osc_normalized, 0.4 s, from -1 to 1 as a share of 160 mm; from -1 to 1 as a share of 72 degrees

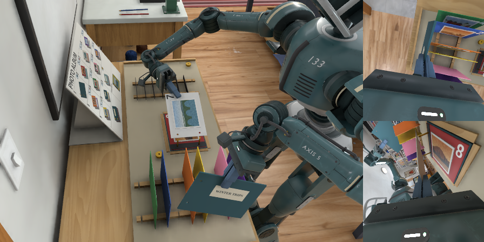R 444 -208 109, -35 90 -24, -2 -26 -96, 1. L 447 283 235, 39 9 -92, -9 -99 -14, 3. Base. Camera 698 691 884, -21 -69 -70, -97 25 5

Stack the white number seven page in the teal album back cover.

[0.007, 0.075, -0.058, 0.000, 0.000, 0.000, 0.99, 0.000, 0.000, 0.000, 0.000, 0.000, 0.000, 0.99, 0.000, 0.000, 0.000]
